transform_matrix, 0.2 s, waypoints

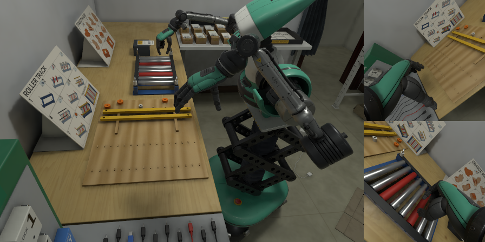R 480 -442 137, 1 -1 -100, 97 24 1, 16, tips 15 25 124, 15 68 126, 7 43 74, -10 41 66, -22 39 59. L 419 344 302, 0 1 -100, -99 17 0, 96, tips 15 12 123, 21 -106 124, 4 -106 125, -13 -107 122, -28 -104 102. Base. Camera 550 924 710, -11 -78 -62, -99 11 4
right matrix: -0.236 0.972 0.008 0.480 0.972 0.237 -0.010 -0.442 -0.011 0.006 -1.000 0.137; gripper: 0.016; thumb: 0.015 0.025 0.124; index: 0.015 0.068 0.126; middle: 0.007 0.043 0.074; ring: -0.010 0.041 0.066; little: -0.022 0.039 0.059
left matrix: -0.165 -0.986 -0.002 0.419 -0.986 0.165 0.005 0.344 -0.005 0.002 -1.000 0.302; gripper: 0.096; thumb: 0.015 0.012 0.123; index: 0.021 -0.106 0.124; middle: 0.004 -0.106 0.125; ring: -0.013 -0.107 0.122; little: -0.028 -0.104 0.102
base: 0.000 0.000 0.000

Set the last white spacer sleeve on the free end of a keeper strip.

right matrix: -0.185 0.983 0.015 0.498 0.983 0.185 -0.005 -0.388 -0.007 0.014 -1.000 0.137; middle: 0.007 0.044 0.074; ring: -0.010 0.041 0.065
left matrix: -0.165 -0.986 -0.002 0.419 -0.986 0.165 0.005 0.344 -0.004 0.003 -1.000 0.302
